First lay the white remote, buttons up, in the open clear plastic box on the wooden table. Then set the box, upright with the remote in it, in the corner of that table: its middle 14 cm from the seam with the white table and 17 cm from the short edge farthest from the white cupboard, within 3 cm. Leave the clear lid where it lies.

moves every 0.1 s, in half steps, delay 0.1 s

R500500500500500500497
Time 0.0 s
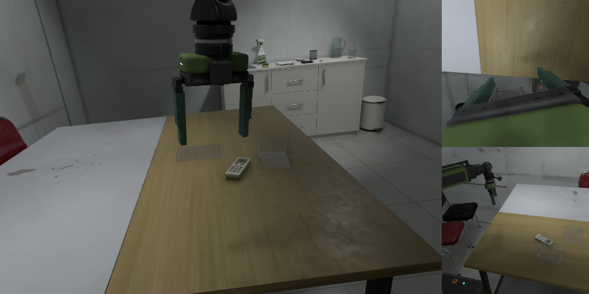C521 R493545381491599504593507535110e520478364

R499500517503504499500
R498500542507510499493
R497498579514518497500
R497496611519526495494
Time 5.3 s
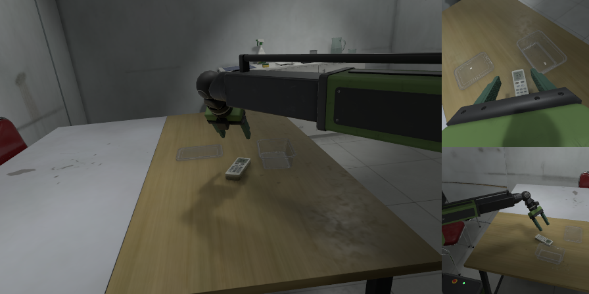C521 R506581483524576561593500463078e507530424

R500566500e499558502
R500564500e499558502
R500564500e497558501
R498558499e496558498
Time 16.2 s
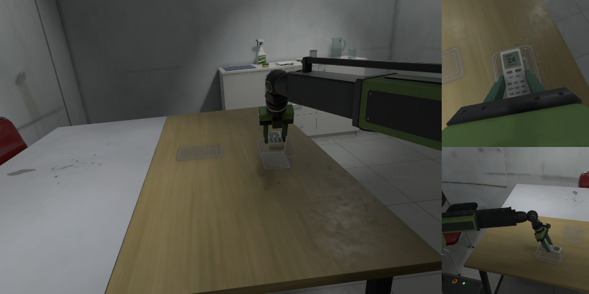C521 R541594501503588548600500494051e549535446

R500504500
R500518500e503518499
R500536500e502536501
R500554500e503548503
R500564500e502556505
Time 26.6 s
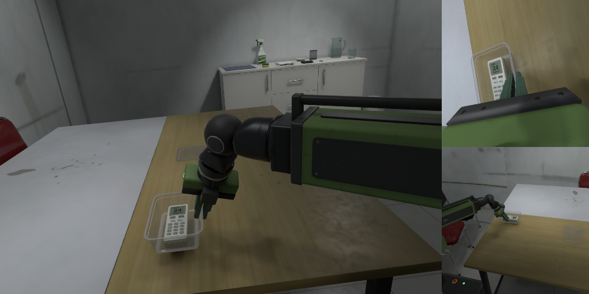C521 R479598398471587539596528508006e519540359

R500516500e502518501
R500532500e502532501
R500538500e502540501
R500534500e502534501
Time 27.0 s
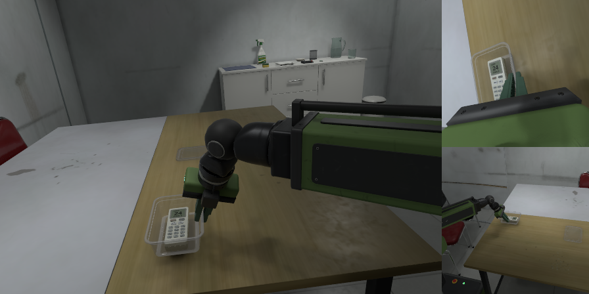C521 R479602398471587539596528508006e520542359

hold
hold
R500500500
hold
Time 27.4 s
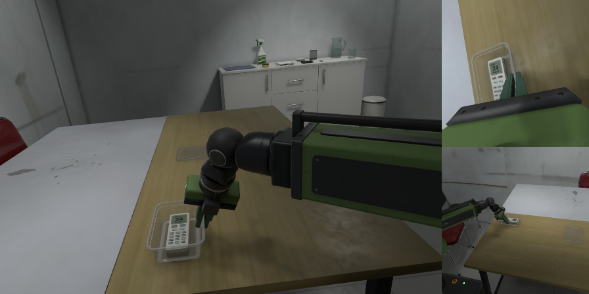C521 R479605398471588539596528508006e520546359

hold
R500500500500500500500
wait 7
R500500500500500500528
hold
hold
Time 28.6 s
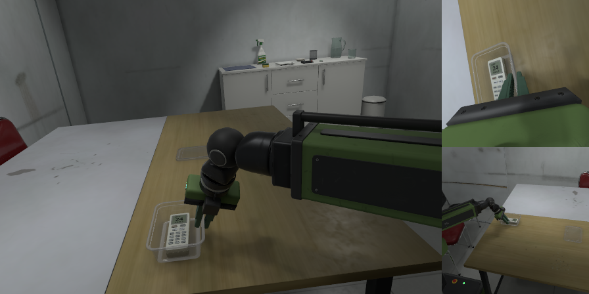C521 R479605398471588539596528508017e520546359

hold
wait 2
R500496500
R500484500e500484500
R500468500e500468500
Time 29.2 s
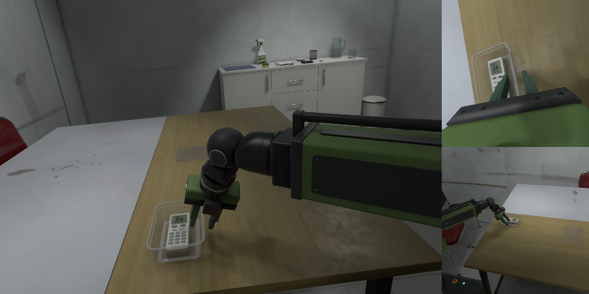C521 R479605398471588539596528508034e520546359

R500450500e502454496
R500434500e505446493
R498428499e505442493
R500430500e504442495
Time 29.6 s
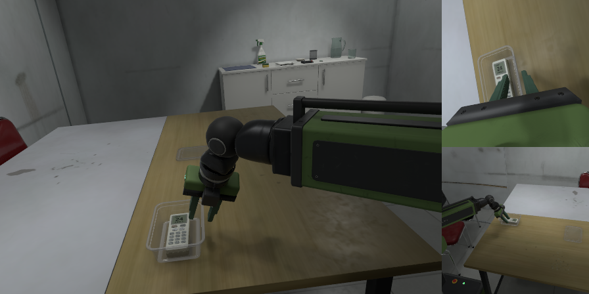C521 R479598398470587539595529508034e520540359

R500432500e502442496
R500434500e500442500
R500436500e500442500
R500442500e496442505
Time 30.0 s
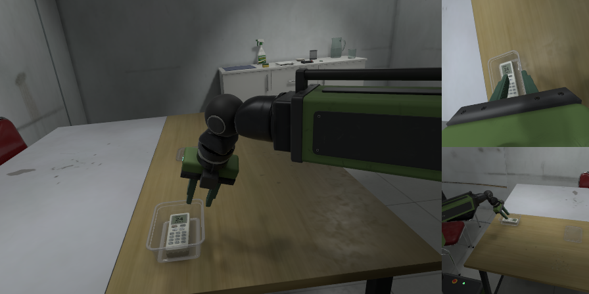C521 R479589398470587540595529508034e521530358

R500458500e495452507
hold
hold
hold
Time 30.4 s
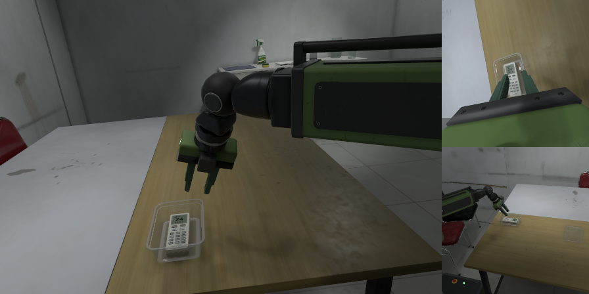C521 R479580398471588539596529508034e520522359

hold
hold
hold
hold
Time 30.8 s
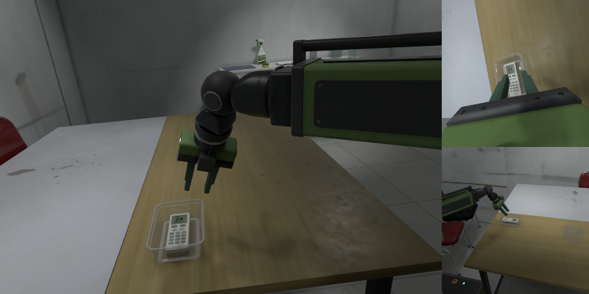C521 R479580398471588538596528508034e520521359

hold
hold
hold
hold
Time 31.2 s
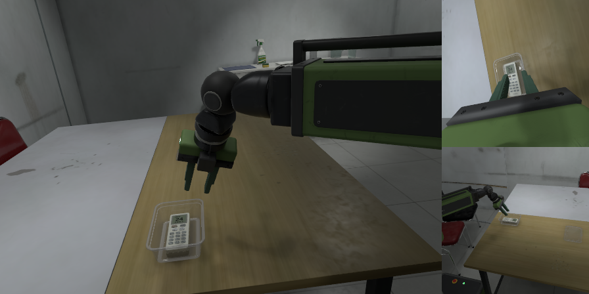C521 R479580398471588539596528508034e520521359

done
